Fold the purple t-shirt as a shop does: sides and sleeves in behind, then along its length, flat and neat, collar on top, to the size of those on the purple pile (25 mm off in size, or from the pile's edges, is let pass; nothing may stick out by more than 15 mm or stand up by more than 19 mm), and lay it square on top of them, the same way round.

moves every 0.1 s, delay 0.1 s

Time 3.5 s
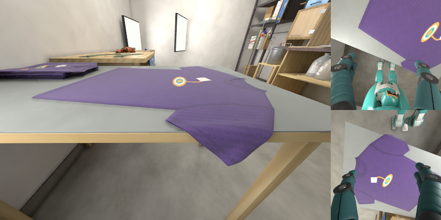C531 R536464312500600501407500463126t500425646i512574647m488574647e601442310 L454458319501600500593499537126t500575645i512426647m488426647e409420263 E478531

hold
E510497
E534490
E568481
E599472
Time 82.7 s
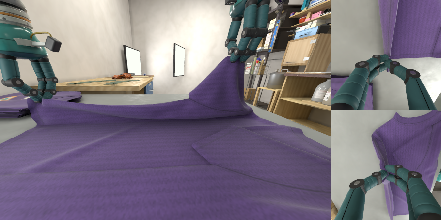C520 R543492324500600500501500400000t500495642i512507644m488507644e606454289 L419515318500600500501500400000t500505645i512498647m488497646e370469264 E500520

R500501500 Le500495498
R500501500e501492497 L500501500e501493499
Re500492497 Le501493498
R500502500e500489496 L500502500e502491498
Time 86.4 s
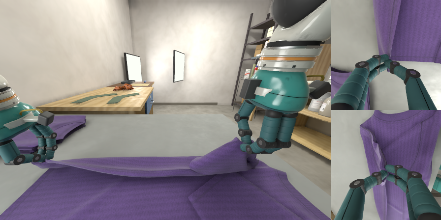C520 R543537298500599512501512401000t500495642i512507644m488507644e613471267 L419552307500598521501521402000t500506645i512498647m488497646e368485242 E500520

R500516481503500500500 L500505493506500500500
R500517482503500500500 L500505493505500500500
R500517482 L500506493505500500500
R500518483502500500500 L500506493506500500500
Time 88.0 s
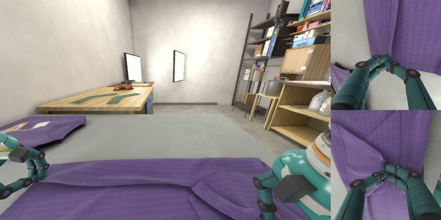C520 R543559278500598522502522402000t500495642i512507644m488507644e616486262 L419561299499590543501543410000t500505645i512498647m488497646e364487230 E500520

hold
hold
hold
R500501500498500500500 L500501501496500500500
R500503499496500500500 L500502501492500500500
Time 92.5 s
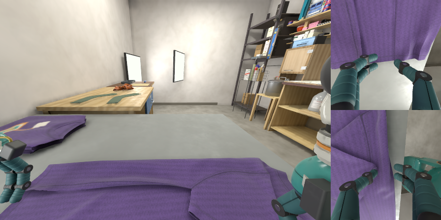C520 R545555263500599483502483401036t500473645i512526647m488526646e617482262 L420558281500599485501485401036t500527646i512474647m488474647e367485239 E500520

R507464514504500500500 L500475503504500500500
R507464515504500500500 L500475503504500500500
R507464515505500500500 L500475504504500500500
R507464515505500500500 L500474504503500500500
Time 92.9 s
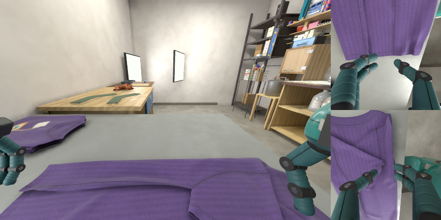C520 R548540269500599489502489401036t500473645i512526647m488526646e620471259 L420548283500600491501491400036t500527646i512474647m488474647e366479237 E500520

R507464514504500500500e504475492 L500475504503500500500
R507465515504500499500 L500475503504500500500
R506468514504500499500 L500477503504500500500
R505472511504500500500 L500480503503500500500
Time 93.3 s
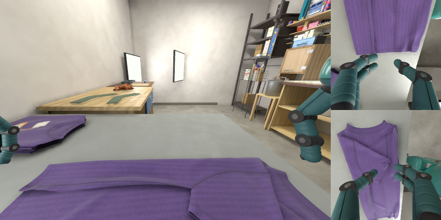C520 R551524275500600496502496400036t500473645i512526647m488526646e622461256 L420536284500600497501497400036t500527646i512474647m488474647e365473236 E500520

R504480508 L500487502
R503489505501500500500 L500492501501500500500
R501495503 L500496501
hold
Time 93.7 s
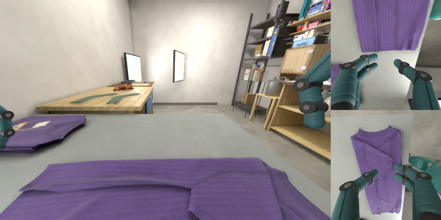C520 R552515279500600500502500400036t500473645i512526647m488526646e623457254 L420530285500600500501500400036t500527646i512474647m488474647e365470235 E500520

hold
hold
E492508
E468530
E435561
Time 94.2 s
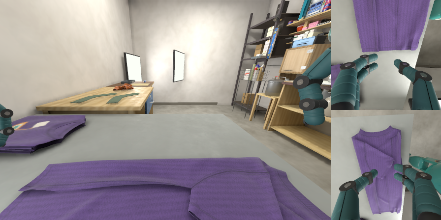C520 R552515280500600500502500400036t500473645i512526647m488526646e622456255 L419530285500600500501500400036t500527646i512474647m488474647e365470234 E500520

E406588
E392601
E399594
E425570
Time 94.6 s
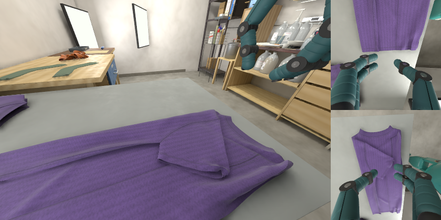C538 R532508295500600500535500406036t500473645i512526647m488526646e607449295 L405523257500600500534500406036t500527646i512474647m488474647e369463191 E481538

hold
hold
hold
hold
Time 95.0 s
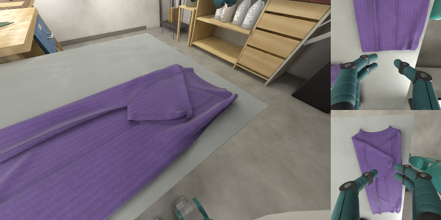C552 R514503304500600500557500418036t500473645i512526647m488526646e586444322 L401518235500600500557500418036t500527646i512474647m488474647e383458162 E466552

hold
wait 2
R502503501t500502500i500498500m500499500
R504507501t500509498i500493499m500493499
R508513502t500505500i500495500m500495500
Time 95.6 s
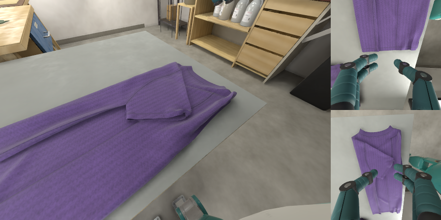C552 R514503305500600500558500418034t500474645i512525647m488525646e587445323 L401518235500600500557500418036t500527646i512474647m488474647e383458162 E466552

R511519503499500499500t500504500i500495500m500496500
R515525504t500502501i500496501m500496501
R516528504498500499500t500506498i500495499m500495499
R517528504t500517494i500487496m500487496
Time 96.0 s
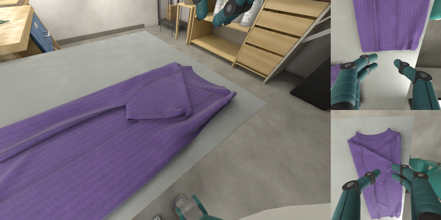C552 R519512306501600499558498418023t500480645i512519647m488520647e592448321 L401518235500600500557500418036t500527646i512474647m488474647e383458162 E466552

R517528505499500499500t500502500i500499500m500498500
R517529505499500499500t500508498i500492498m500492498
R516529505498500499500t500494503i500503502m500503502
R517529504498500499500t500504499i500496499m500496499
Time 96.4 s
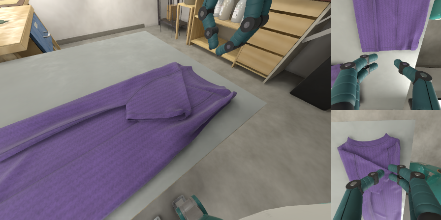C552 R527525308503600496558495418006t500489643i512512645m488512645e598453319 L401518235500600500557500418036t500527646i512474647m488474647e383458162 E466552

R517528504499500499500t500495503i500504502m500503502
R515526504499500499500t500496502i500503501
R512522504499500499500e505503497
R509515503
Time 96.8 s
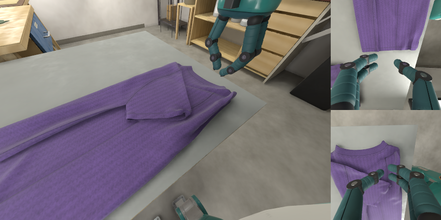C552 R533535310504600494558493419010t500486645i512513646m488513646e601455317 L401517235500600500557500418036t500527646i512474647m488474647e383458162 E466552

R505509502m500501500
R503505500
hold
hold
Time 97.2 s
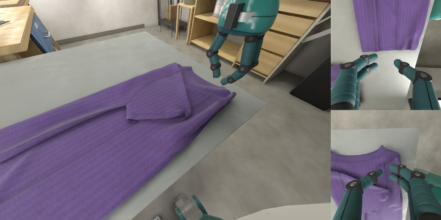C552 R535541310505600494557492419014t500484646i512515646m488515647e602456316 L401518235500600500557500418036t500527646i512474647m488474647e383458162 E466552

hold
R501509499499500499500
R503517498498500499500
R503515498
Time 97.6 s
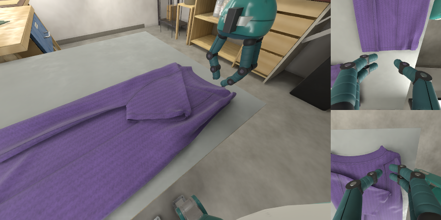C552 R536543310506600493558491419014t500484646i512515646m488515647e602457317 L401518235500600500557500418036t500527646i512474647m488474647e383458162 E466552

R501508500499500499500
R500506500
R500507500499500499500
R500508500498500499500
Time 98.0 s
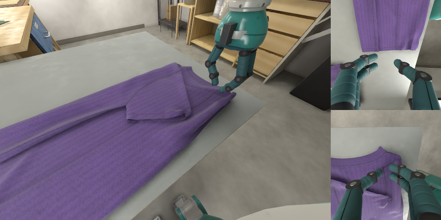C552 R536547310507599491557489419014t500484646i512515646m488515647e601460317 L401518235500600500557500418036t500527646i512474647m488474647e383458162 E466552

R501509499
R503508496
R505506493
R507503490
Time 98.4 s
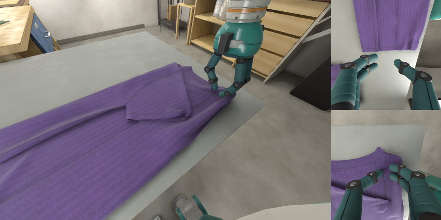C552 R537550309508599489557487419014t500484646i512515646m488515647e601462318 L401518235500600500557500418036t500527646i512474647m488474647e383458162 E466552

R508501487
R510500486
R510500486
R509500486
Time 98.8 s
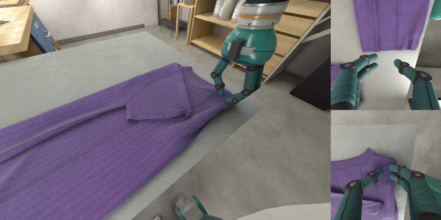C552 R541551303507599490557487419014t500484646i512515646m488515647e604461316 L401518235500600500557500418036t500527646i512474647m488474647e383458162 E466552

R509501486
R510501486499500499500
R510500486
R510500487499500499500
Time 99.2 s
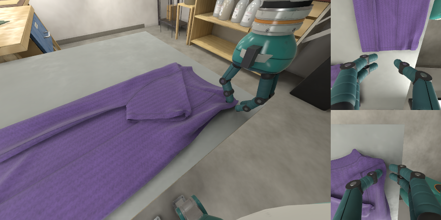C552 R545551297508599489557486419014t500484646i512515646m488515647e606461314 L401518235500600500557500418036t500527646i512474647m488474647e383458162 E466552

R509500487498500499500
R508496488498500499500
R506492491498500499500
R502489497e507501495
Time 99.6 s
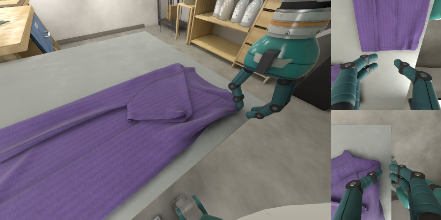C552 R549550292509599487557484419014t500484646i512515646m488515647e608460313 L401518235500600500557500418036t500527646i512474647m488474647e383458162 E466552

R498487502e511510493
R497485505e509509494
R496484506e503500497
R495485507
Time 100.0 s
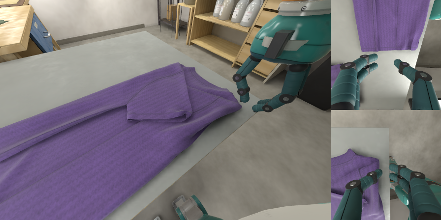C552 R548544293510599486557483420014t500484646i512515646m488515647e612461310 L401518235500600500557500418036t500527646i512474647m488474647e383458162 E466552

R495486508
R495487507501501500500
R495487508
R494487508501500501500
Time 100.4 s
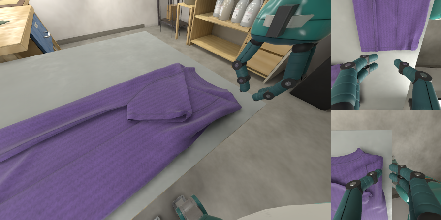C552 R546537296509599487557484419014t500484646i512515646m488515647e611458310 L401518235500600500557500418036t500527646i512474647m488474647e383458162 E466552

R494487509
R494487509501500501500
R494488509502500501500
R493489509
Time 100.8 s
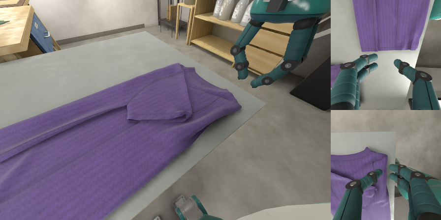C552 R543533300508599489557486419014t500484646i512515646m488515647e611456311 L401518235500600500557500418036t500527646i512474647m488474647e383458162 E466552

R493490509501500501500
R494491509501500501500
R496492507502500501500
R496494505
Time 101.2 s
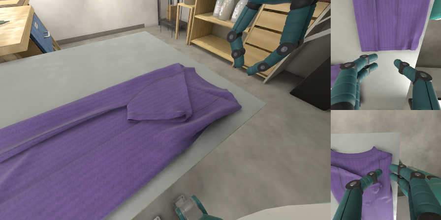C552 R541528303507599491557488419014t500484646i512515646m488515647e610455311 L401518235500600500557500418036t500527646i512474647m488474647e383458162 E466552

R496496505
R497498504
R499498502
R500499501
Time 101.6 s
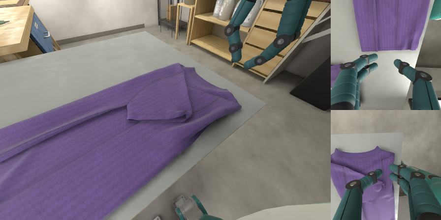C552 R539527305506599491557489419014t500484646i512515646m488515647e609455312 L401518235500600500557500418036t500527646i512474647m488474647e383458162 E466552

hold
hold
R497502498
R493504496
R487508492
